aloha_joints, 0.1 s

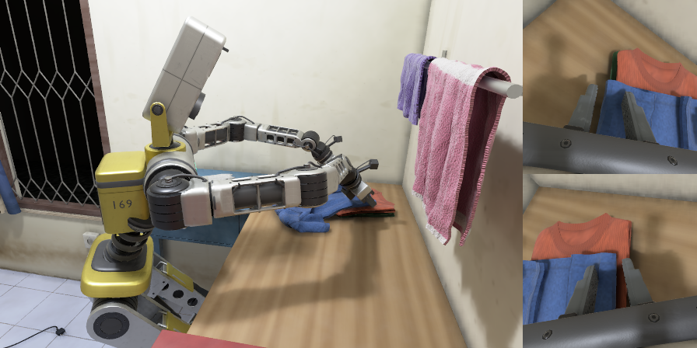R joints 93 4 -102 59 -117 47 67, 672 42 65, 68 22 -70, 14 -97 -17, 32. L joints 89 41 -94 73 -105 41 36, 685 220 68, 68 -22 -70, -13 -98 18, 32. Torso joints 248. Base. Camera 69 -918 563, 22 91 -36, 97 -24 1
[1.559, 0.709, -1.649, 1.270, -1.829, 0.724, 0.635, 0.29, 1.619, 0.073, -1.785, 1.038, -2.039, 0.823, 1.165, 0.29, 0.248, 0.000, 0.000, 0.000]

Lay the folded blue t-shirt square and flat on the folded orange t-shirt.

[1.552, 0.706, -1.652, 1.267, -1.836, 0.719, 0.638, 0.29, 1.610, 0.072, -1.789, 1.036, -2.048, 0.815, 1.171, 0.29, 0.248, 0.000, 0.000, 0.000]
